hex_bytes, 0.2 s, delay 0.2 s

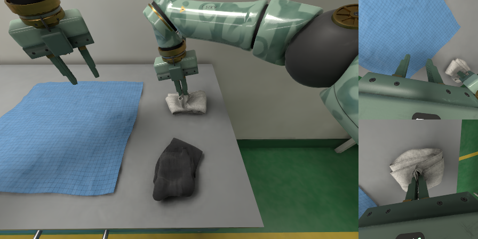R 13 292 372, 21 98 -1, 98 -21 0, 5. L -230 191 315, 0 99 14, 87 -7 49, 40. Base. Head 0 48. Camera 487, 0 74 67, 100 0 0

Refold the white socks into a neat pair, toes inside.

8087B0825800800800FFC7FF7FB7FF800800800A1F800800800800800
